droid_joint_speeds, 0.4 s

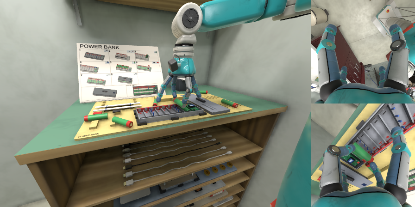R joints 75 92 -74 128 96 -78 77, 361 -358 62, 0 0 -100, 91 -41 0, 50, tips 0 -31 123, 75 0 122, 0 32 123, -80 0 120. L joints 141 72 -94 84 -49 115 -45, 387 290 431, 0 0 -100, 0 -100 0, 126, tips 0 73 123, 73 0 123, 0 -73 123, -73 0 123. Torso joints 344. Base. Head -41 21. Camera 148 -61 174, 70 -62 -35, -66 -75 0

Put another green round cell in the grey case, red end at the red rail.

[-0.08, -0.05, -0.04, -0.01, -0.11, 0.08, 0.02, 0.72, 0.000, 0.000, 0.000, 0.000, 0.000, 0.000, 0.000, 0.000, 0.000, 0.000, 0.000, 0.000, 0.00, 0.00, 0.00, 0.00, 0.00, 0.00, 0.00, 0.00, 0.000, 0.000, 0.000, 0.000, 0.000, 0.000, 0.000, 0.000, 0.000, 0.000, 0.000, 0.000, 0.000, 0.000, 0.000, 0.000, 0.00, 0.00]
